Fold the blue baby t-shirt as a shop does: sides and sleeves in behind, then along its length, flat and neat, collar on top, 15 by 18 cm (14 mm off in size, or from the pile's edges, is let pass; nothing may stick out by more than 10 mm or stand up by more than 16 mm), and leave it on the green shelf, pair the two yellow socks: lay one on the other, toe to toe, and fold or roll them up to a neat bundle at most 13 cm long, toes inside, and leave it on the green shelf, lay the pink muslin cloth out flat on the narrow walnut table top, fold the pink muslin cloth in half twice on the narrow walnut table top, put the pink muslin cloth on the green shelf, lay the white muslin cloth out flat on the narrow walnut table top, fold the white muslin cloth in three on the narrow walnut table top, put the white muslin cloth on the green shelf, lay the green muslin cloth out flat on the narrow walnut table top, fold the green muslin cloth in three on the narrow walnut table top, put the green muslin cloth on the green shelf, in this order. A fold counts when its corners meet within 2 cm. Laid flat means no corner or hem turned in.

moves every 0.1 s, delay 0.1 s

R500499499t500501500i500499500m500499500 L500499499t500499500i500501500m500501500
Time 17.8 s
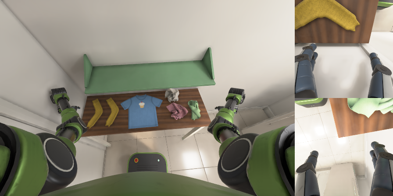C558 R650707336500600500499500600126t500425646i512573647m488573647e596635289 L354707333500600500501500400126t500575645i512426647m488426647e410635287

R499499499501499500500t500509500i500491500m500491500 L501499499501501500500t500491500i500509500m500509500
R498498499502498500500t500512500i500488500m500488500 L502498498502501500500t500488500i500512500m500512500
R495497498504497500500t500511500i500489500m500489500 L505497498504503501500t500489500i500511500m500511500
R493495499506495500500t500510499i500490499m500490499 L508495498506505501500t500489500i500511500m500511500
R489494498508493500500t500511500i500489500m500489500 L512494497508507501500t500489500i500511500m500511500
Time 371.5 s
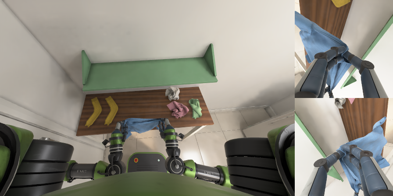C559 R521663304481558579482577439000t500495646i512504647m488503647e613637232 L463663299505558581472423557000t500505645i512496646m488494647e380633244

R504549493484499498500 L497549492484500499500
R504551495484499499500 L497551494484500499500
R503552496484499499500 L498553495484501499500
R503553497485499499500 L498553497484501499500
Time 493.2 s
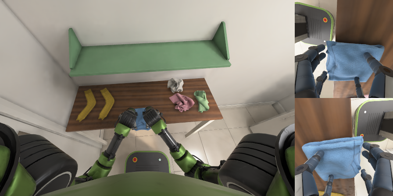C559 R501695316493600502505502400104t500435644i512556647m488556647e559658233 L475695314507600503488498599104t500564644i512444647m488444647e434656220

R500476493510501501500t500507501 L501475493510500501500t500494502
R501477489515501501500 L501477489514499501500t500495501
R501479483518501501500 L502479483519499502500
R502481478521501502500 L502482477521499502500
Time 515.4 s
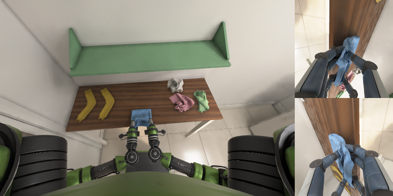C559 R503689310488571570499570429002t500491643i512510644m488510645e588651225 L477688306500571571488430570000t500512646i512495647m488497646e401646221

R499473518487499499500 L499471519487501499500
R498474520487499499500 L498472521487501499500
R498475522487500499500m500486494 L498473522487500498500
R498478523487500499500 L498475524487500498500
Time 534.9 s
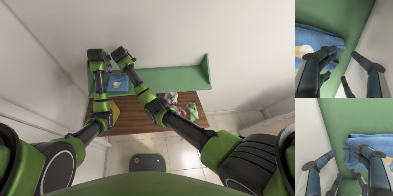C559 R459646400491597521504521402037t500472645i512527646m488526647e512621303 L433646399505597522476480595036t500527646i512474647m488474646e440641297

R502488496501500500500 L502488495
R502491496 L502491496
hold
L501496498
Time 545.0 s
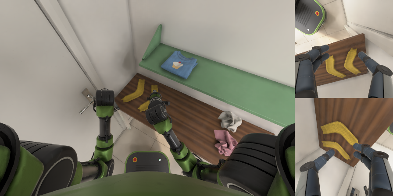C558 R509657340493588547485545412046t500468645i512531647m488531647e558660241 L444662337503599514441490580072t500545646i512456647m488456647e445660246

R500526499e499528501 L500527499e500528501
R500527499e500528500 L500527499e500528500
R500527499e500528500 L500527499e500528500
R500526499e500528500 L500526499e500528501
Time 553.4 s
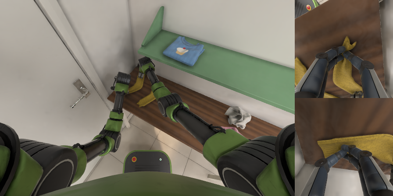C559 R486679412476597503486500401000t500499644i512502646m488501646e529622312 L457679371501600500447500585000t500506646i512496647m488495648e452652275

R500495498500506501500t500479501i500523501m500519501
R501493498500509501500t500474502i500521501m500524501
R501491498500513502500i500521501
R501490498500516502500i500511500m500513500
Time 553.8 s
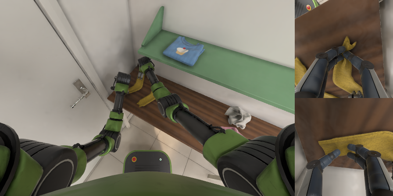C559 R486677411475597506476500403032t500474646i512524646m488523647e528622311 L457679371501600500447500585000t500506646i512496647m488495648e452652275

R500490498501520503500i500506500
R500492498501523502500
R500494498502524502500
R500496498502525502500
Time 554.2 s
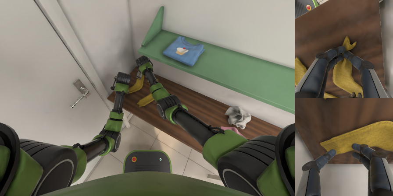C559 R486675411475596512456500410038t500472646i512527646m488527647e527623309 L457679371501600500447500585000t500506646i512496647m488495648e452652275

R501497499503525502500
R501497499503526501500
R500498500503525501500
R500498499502525501500
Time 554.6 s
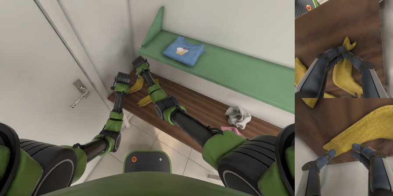C559 R486674412477595522433501426039t500472646i512527646m488527647e524623308 L457679371501600500447500585000t500506646i512496647m488495648e452652275

R500500499502525501500
R500500499502526502500
R500502499502526502500
R501503499502525502500
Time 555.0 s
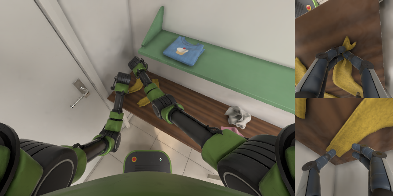C559 R486674412483594529415501448039t500472646i512527646m488527647e521620309 L457679371501600500447500585000t500506646i512496647m488495648e452652275

R501505499502523501500
R500505499501519501500
R500507498501513500500
R501508498
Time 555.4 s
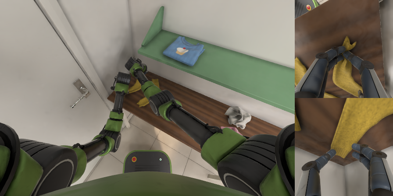C559 R486676412489593534405500468039t500472646i512527646m488527647e517614312 L457679371501600500447500585000t500506646i512496647m488495648e452652275

R501508498500503500500
R501506499
R501504499
hold
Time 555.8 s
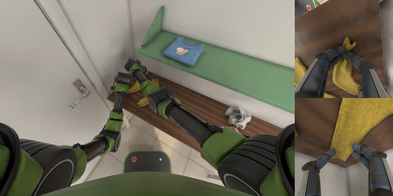C559 R486679412490593534404500470039t500472646i512527646m488527647e517612313 L457679371501600500447500585000t500506646i512496647m488495648e452652275

hold
Ri500501501
hold
hold
hold
hold
hold
hold
hold
hold
Ri500502501
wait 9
Ri500502501
hold
hold
hold
hold
hold
hold
hold
Ri500503501
hold
hold
hold
hold
hold
hold
Rt500505500i500496500m500495500
Ri500495500
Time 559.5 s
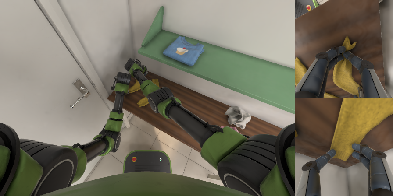C559 R486679412489593534404500470036t500473646i512527647m488526647e517612313 L457679371501600500447500585000t500506646i512496647m488495648e452652275

Rt500505500
Rt500505500i500495500m500495500
Rt500505500i500495500m500495500
Rt500505500i500495500m500495500
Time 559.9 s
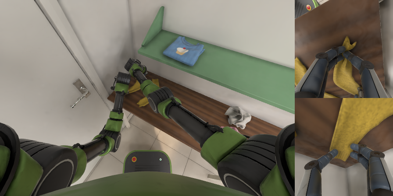C559 R486679412489593534404500470026t500479646i512523647m488521647e517612313 L457679371501600500447500585000t500506646i512496647m488495648e452652275

Rt500505500i500495500m500495500
Rt500505500i500495500m500495500
Rt500505500i500495500m500495500
Rt500505500i500495500m500495500
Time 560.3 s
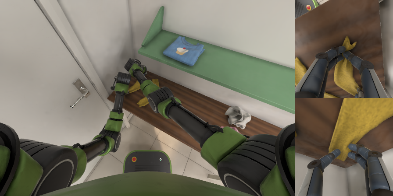C559 R486679412489593534404500471015t500485646i512518646m488515647e517612313 L457679371501600500447500585000t500506646i512496647m488495648e452652275

Rt500505500i500495500m500495500
Rt500505500i500496500m500495500
Rt500505500i500496500m500495500
Rt500505500i500496500m500495500
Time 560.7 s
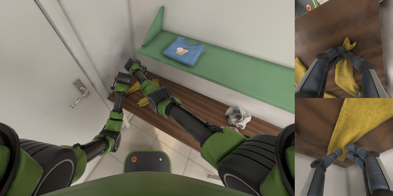C559 R486679412489593534404500471003t500491646i512514646m488509647e517612313 L457679371501600500447500585000t500506646i512496647m488495648e452652275

Rt500505500i500496500m500495500
Rt500506500i500496500m500495500
Rt500506500i500496501m500495500
Ri500496501m500494500
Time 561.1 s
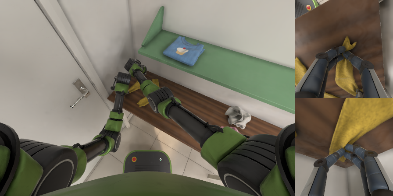C559 R486679412489593534404500471000t500496646i512510647m488505648e517612313 L457679371501600500447500585000t500506646i512496647m488495648e452652275

Ri500495500
Ri500494500
Ri500494500
Ri500494499
Ri500493499
Rt500509495i500493497m500491496
Rt500518490i500487494m500485492
Rt500525484i500482490m500479488
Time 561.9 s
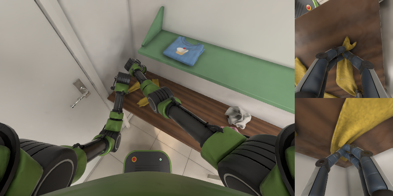C559 R486679412489593534404500471000t500497646i512505647m488503648e517612313 L457679371501600500447500585000t500506646i512496647m488495648e452652275

Ri500482490m500479488
Rm500480489
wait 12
R502499498500499500500t500519488i500485492m500483490
R501497498499498500500t500506494i500496496m500495495
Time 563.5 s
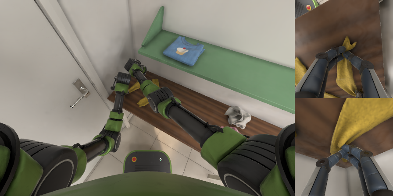C559 R486679412489593534405500470000t500500644i512503646m488501647e517612313 L457679371501600500447500585000t500506646i512496647m488495648e452652275

R501494498499496499500t500487500i500512500m500514499 L501499499
R501490499498495499500t500475501i500522501m500522501 L501498499
R500487498497492499500m500518501
R500486498496490499500t500482502i500515501m500516501 L500497499
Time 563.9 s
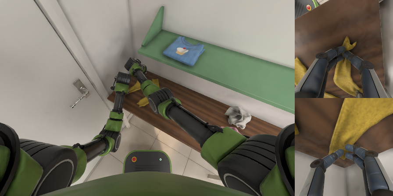C559 R486677412489594532406500465020t500481645i512519646m488517647e517613313 L457679370501600500447500585000t500506646i512496647m488495648e452652275

R499488497496486497500 L500497498
R499490496495483496500 L499497497
R499492495495480494500 L498498494
R499493495495478494500 L498499493
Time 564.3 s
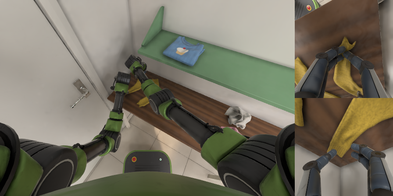C559 R485674411488596525413502450035t500473646i512526646m488525647e518614312 L456678370501600500447500585000t500506646i512496647m488495648e452652275

R498494495495477494500 L497499491
R498495495495476494500 L497499491
R498496495495476494500 L496499490
R498497495495477494500 L497499490
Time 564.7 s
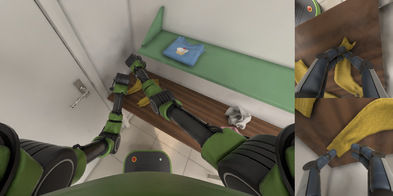C559 R484672409489598516429504429035t500473646i512526646m488525647e519616312 L455678367501600500447500585000t500506646i512496647m488495648e451653272

R499498495495477494500 L497499490
R499499496496477494500 L497499491
R499500496496477494500 L497500491
R499501496496477494500 L497500492
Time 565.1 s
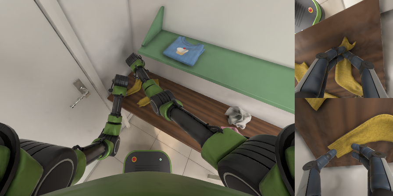C559 R484672408493599508450504414035t500473646i512526646m488525647e520616312 L454678365501600500447500585000t500506646i512496647m488495648e450653270

R499502496496478495500 L497500492
R500502497496480495500 L497500492
R500502497497483496500 L498500493
R500502498497486497500 L499499494
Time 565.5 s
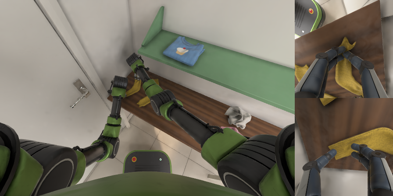C559 R484673407498600503471502404035t500473646i512526646m488525647e520616312 L453679362501600500447500585000t500506646i512496647m488495648e450654268

R500501498498489498500 L499499496
R500501498498492498500
hold
hold
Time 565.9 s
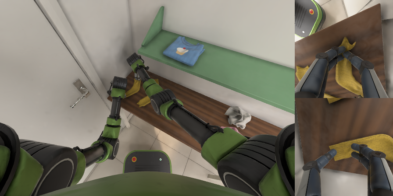C559 R483674407500600500481500402035t500473646i512526646m488525647e520615313 L453679362501600500447500585000t500506646i512496647m488495648e450654267

hold
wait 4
R502498499
hold
hold
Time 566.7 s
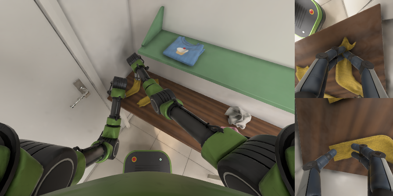C559 R483674407500600500481500402035t500473646i512526646m488525647e520615313 L453679362501600500447500585000t500506646i512496647m488495648e450654267

R501499499
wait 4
R499500499501499500500
R498501499501497500500
R495502499500495500500
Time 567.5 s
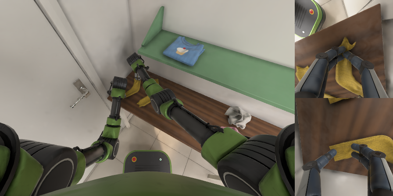C559 R483674407500600500482500402035t500473646i512526646m488525647e520615313 L453679362501600500447500585000t500506646i512496647m488495648e450654267

R494504500500493500500
R493506501500491500500
R493509501500490500500
R494509501500492501500
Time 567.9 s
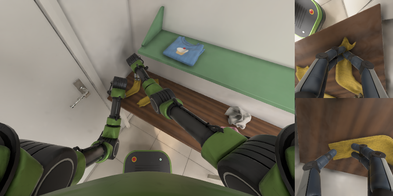C559 R481676408501600500491500400035t500473646i512526646m488525647e519613313 L453679362501600500447500585000t500506646i512496647m488495648e450654267

R496509500
R498508500
R499506499
R500503499
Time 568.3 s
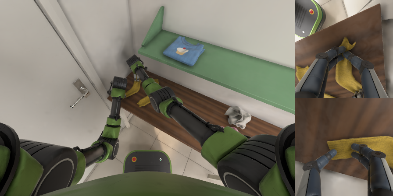C559 R480679408500600500495500400035t500473646i512526646m488525647e519612314 L453679362501600500447500585000t500506646i512496647m488495648e450654267

hold
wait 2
R501499497t500505500i500495500m500495500
R501499495
R501499494t500505500m500495500
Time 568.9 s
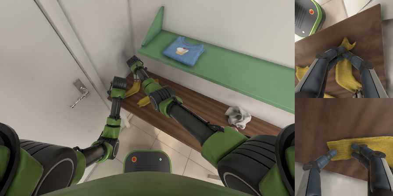C559 R479679408500600500495500400032t500475646i512524646m488524647e519612314 L453679362501600500447500585000t500506646i512496647m488495648e450654267

R500499494t500506500i500495500m500495500
R500499494t500505500i500495500m500495500
R500499494t500506500m500495500
R501499493t500506500i500495500m500495500
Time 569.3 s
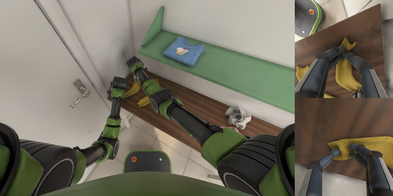C559 R479679406500600500495500400019t500482646i512518646m488518647e519615312 L453679362501600500447500585000t500506646i512496647m488495648e450654267

R501499493t500506500i500495500m500495500
R501499493t500506500m500495500
R501499494t500506500i500495500m500495500
R500499494t500506500i500495500m500495500
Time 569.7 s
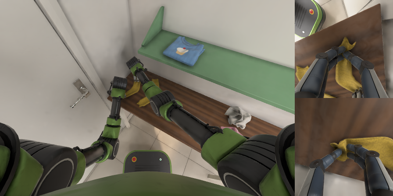C559 R479679405500600500495500400008t500488646i512514646m488513647e520617311 L453679362501600500447500585000t500506646i512496647m488495648e450654267

R500499494t500506500m500495500
Rt500506500i500495500m500495500
Rt500506500i500495500m500494500
Ri500495500m500494499
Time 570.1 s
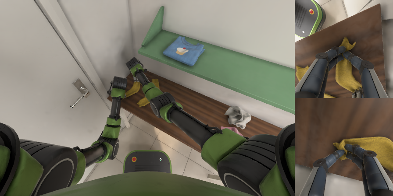C559 R479679403500600500495500400000t500494646i512509647m488509647e520619310 L453679362501600500447500585000t500506646i512496647m488495648e450654267

Rt500503499i500494500m500493499
Ri500493499m500492498
Ri500492499m500496499
Rt500513494i500491496m500491496
Rt500522488i500485492m500485492
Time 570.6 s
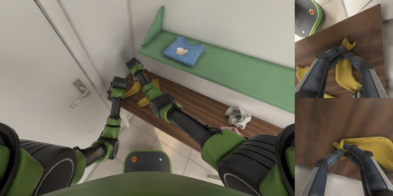C559 R479679404500600500495500400000t500494647i512506647m488506647e520619310 L453679362501600500447500585000t500506646i512496647m488495648e450654267

Rt500529483i500480488m500479488
Ri500480489
R501498499501500500500 L501498498
R501495498502500500500 L501495498
R502491498504500500500 L501491499
R502485498507500500500 L502486499
R503480499510500500500 L503481499
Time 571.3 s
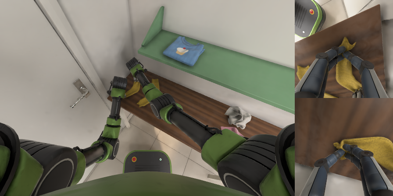C559 R479678403500600503495503400000t500494647i512506647m488506647e520621308 L453677361501600500447500585000t500506646i512496647m488495648e450654268

R505476498513500500500 L505477499
R508473498515500500500 L508474498
R511472497516500500500 L511473497500499501500
R516472496517500501500 L517473495500498501500
